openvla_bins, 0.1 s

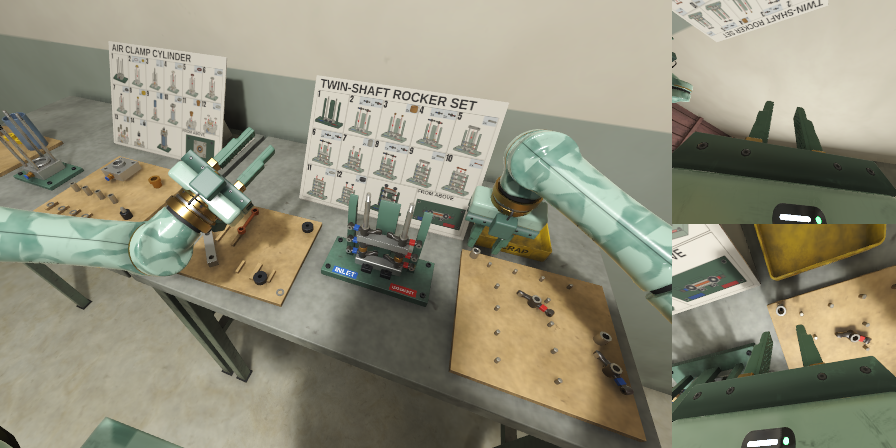R 289 38 571, 4 61 79, 91 30 -28, 34. L -122 -122 454, 63 -75 20, -76 -65 -7, 30. Base. Camera 523, 0 -69 -72

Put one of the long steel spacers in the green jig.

130 126 133 121 126 129 79 128 128 128 128 128 128 69 128 128 128
